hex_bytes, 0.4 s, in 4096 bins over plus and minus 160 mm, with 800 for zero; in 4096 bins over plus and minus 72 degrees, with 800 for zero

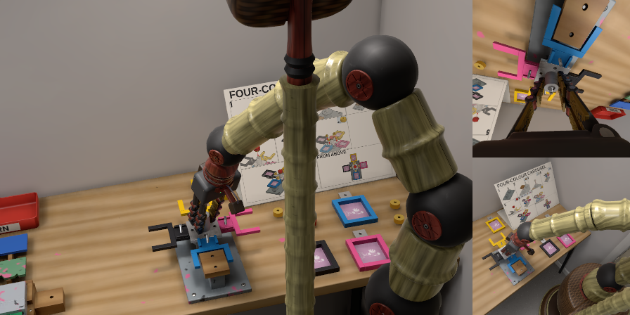R -119 958 1236, -24 91 35, -82 0 -58, 29. Camera 1059, -3 54 84, 100 5 0

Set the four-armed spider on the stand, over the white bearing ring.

7F98007F9801809800AFA
